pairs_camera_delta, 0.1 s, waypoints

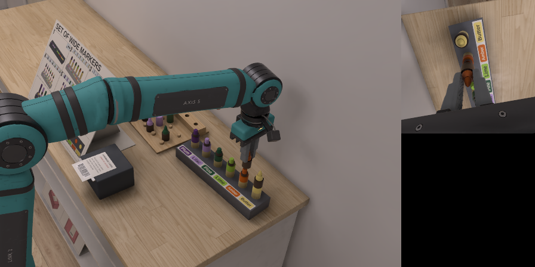R 125 57 1194, -5 76 65, -75 40 -52, 17. Base. Camera 971, 5 -76 -65

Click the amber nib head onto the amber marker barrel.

position x=-3 y=+14 z=+12 grip=-17 | base forward=+0 left=+0 turn_left=+0.0
